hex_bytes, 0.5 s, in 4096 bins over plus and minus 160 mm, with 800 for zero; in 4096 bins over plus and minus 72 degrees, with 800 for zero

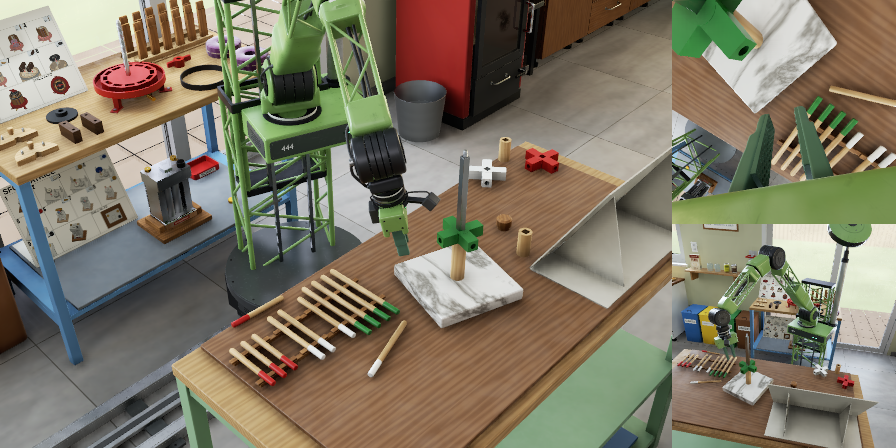R 101 1000 1312, 21 97 11, -1 11 -99, 25. Base. Camera 1972, -2 58 81, 100 4 0

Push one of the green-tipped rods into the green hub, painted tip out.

3079659F172573BBBAD5B800800800
